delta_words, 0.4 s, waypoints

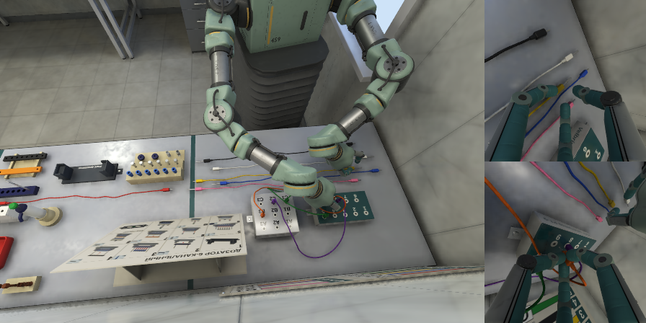R 286 691 210, 61 79 3, 79 -61 9, 4, tips 0 -8 142, 11 4 143, -10 3 143. L 401 723 359, 70 71 9, 70 -70 9, 28, tips 0 22 147, 19 -11 147, -19 -11 147. Base. Camera 777, 0 89 45, 100 0 0

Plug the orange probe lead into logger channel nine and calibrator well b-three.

R left 1 open 9t501500500i470496479m527497482 L right 0 open 1t500500500i501499500m500500500 B500500500
